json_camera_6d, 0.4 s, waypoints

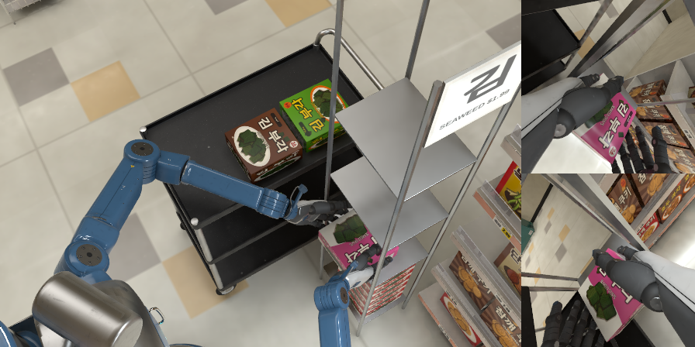R 290 227 2009, -12 -67 74, 82 35 45, 67, tips 98 124 123, 49 207 132, 8 219 144, -33 210 132, -70 176 116. L 272 200 2021, 74 67 -4, -37 35 -86, 69, tips 97 -124 123, 49 -206 135, 8 -223 139, -33 -210 132, -70 -176 116. Camera 2728, -6 -46 -88
{"right": {"position": [0.290, 0.227, 2.009], "rotation": [0.561, -0.656, -0.505, 0.819, 0.354, 0.452], "gripper": 0.067, "thumb": [0.098, 0.124, 0.123], "index": [0.049, 0.207, 0.132], "middle": [0.008, 0.219, 0.144], "ring": [-0.033, 0.210, 0.132], "little": [-0.070, 0.176, 0.116]}, "left": {"position": [0.272, 0.200, 2.021], "rotation": [0.561, -0.654, -0.507, -0.369, 0.351, -0.861], "gripper": 0.069, "thumb": [0.097, -0.124, 0.123], "index": [0.049, -0.206, 0.135], "middle": [0.008, -0.223, 0.139], "ring": [-0.033, -0.210, 0.132], "little": [-0.070, -0.176, 0.116]}}

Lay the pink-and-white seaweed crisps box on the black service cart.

{"right": {"position": [0.294, 0.226, 2.010], "rotation": [0.559, -0.656, -0.508, 0.822, 0.359, 0.442], "gripper": 0.068, "thumb": [0.097, 0.125, 0.123], "index": [0.049, 0.208, 0.132], "middle": [0.007, 0.223, 0.139], "ring": [-0.032, 0.208, 0.135], "little": [-0.070, 0.175, 0.117]}, "left": {"position": [0.272, 0.200, 2.020], "rotation": [0.561, -0.654, -0.507, -0.369, 0.350, -0.861], "gripper": 0.069, "thumb": [0.098, -0.124, 0.123], "index": [0.049, -0.207, 0.133], "middle": [0.008, -0.224, 0.137], "ring": [-0.033, -0.209, 0.133], "little": [-0.070, -0.175, 0.118]}}
